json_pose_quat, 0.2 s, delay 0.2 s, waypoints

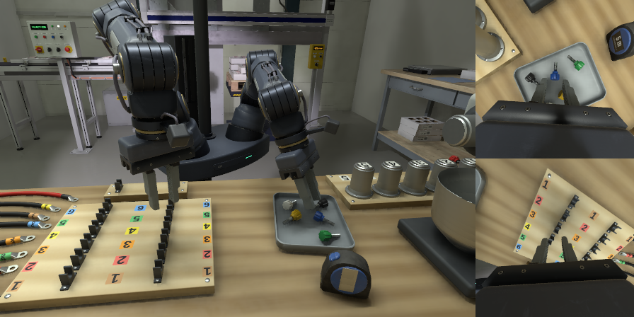R 505 -450 961, 0 0 -100, 0 -100 0, 27. L 625 -166 903, 40 13 -91, 29 -96 0, 31. Camera 914 -628 1231, -69 59 -41, 65 76 1
{"right": {"position": [0.505, -0.450, 0.961], "rotation": [0.000, 1.000, 0.002, -0.001], "gripper": 0.027}, "left": {"position": [0.625, -0.166, 0.903], "rotation": [0.033, -0.966, -0.145, -0.213], "gripper": 0.031}}

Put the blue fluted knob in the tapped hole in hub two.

{"right": {"position": [0.504, -0.449, 0.962], "rotation": [0.003, 1.000, 0.000, 0.000]}, "left": {"position": [0.640, -0.161, 0.872]}}
